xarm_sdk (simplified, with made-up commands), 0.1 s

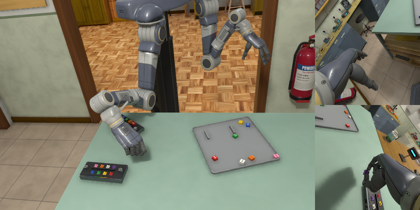R 305 -586 64, 1 0 -100, 100 2 1, 5, tips 18 32 107, 19 59 108, 6 45 63, -10 42 56, -22 42 51. L 371 200 138, 0 0 -100, -100 0 0, 96, tips 15 12 123, 21 -106 124, 4 -106 125, -13 -107 122, -28 -104 102. Base. Camera 940 -1014 775, -62 56 -55, 72 68 -12
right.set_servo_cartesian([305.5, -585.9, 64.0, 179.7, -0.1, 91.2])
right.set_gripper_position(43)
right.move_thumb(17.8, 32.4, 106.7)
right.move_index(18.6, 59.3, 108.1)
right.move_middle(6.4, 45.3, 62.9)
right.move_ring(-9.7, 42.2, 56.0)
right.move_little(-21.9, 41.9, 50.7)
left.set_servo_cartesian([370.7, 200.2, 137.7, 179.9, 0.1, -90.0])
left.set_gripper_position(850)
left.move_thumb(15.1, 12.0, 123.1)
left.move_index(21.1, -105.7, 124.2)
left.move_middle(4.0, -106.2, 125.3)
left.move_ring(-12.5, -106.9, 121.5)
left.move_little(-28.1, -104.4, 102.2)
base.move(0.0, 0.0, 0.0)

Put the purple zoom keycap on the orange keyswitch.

right.set_servo_cartesian([264.8, -631.2, 63.9, 180.2, 0.1, 103.7])
right.set_gripper_position(0)
right.move_thumb(18.6, 38.1, 103.4)
right.move_index(19.6, 53.3, 104.6)
right.move_middle(6.4, 44.6, 62.5)
right.move_ring(-9.7, 42.3, 56.0)
right.move_little(-21.6, 42.0, 50.6)
left.set_servo_cartesian([370.7, 200.2, 137.8, 179.9, 0.2, -90.0])
